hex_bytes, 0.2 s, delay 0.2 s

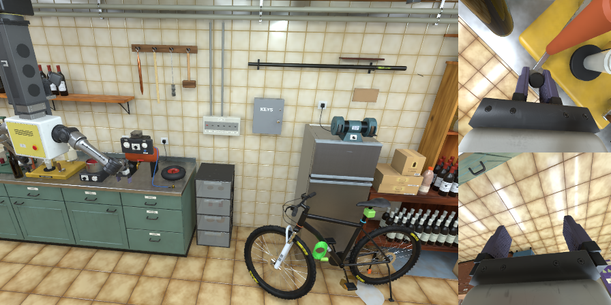R -866 1088 1894, 0 100 0, 97 0 -25, 94. L -1909 1128 2190, -30 83 47, 84 0 54, 21. Base. Camera 2157, 1 39 92, 100 -2 0

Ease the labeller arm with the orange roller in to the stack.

8008008008008008000007B49037CE800800800CF8800800800
